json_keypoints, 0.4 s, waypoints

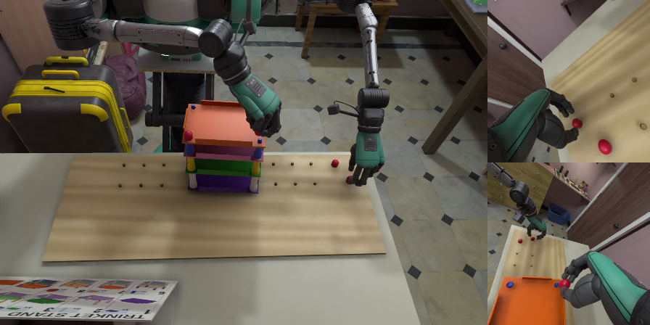R 481 232 274, 0 -1 -100, 50 87 -1, 13, tips 15 32 124, 24 59 125, 6 61 125, -10 43 56, -22 42 51. L 445 520 47, -1 0 -100, -100 0 1, 28, tips 15 -25 124, 24 -68 125, 7 -68 126, -10 -40 66, -21 -40 59. Camera 1029 158 862, -60 5 -80, 2 100 5
{"right": {"points": [480.9, 232.8, 393.9, 472.8, 217.9, 274.0, 489.0, 246.3, 273.8], "thumb": [14.6, 32.4, 123.9], "index": [23.8, 59.3, 125.4], "middle": [5.5, 60.9, 124.6], "ring": [-10.5, 43.0, 55.7], "little": [-21.9, 41.8, 50.9]}, "left": {"points": [445.5, 520.4, 166.6, 420.7, 520.1, 46.8, 468.5, 520.2, 46.4], "thumb": [14.8, -25.2, 124.3], "index": [23.7, -68.1, 125.3], "middle": [6.5, -68.0, 125.6], "ring": [-9.8, -40.3, 65.8], "little": [-21.2, -39.5, 59.1]}}

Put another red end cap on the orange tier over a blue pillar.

{"right": {"points": [480.5, 235.2, 377.3, 476.0, 226.2, 257.3, 485.8, 243.6, 257.3], "thumb": [15.9, 44.3, 120.0], "index": [22.6, 53.1, 123.4], "middle": [5.9, 57.5, 123.5], "ring": [-10.7, 43.3, 55.2], "little": [-21.2, 41.0, 51.6]}, "left": {"points": [446.2, 519.8, 167.0, 421.3, 519.6, 47.2, 469.2, 519.7, 46.8], "thumb": [14.7, -25.2, 124.7], "middle": [6.5, -68.0, 125.5], "ring": [-9.8, -40.3, 65.6], "little": [-20.9, -39.5, 59.1]}}
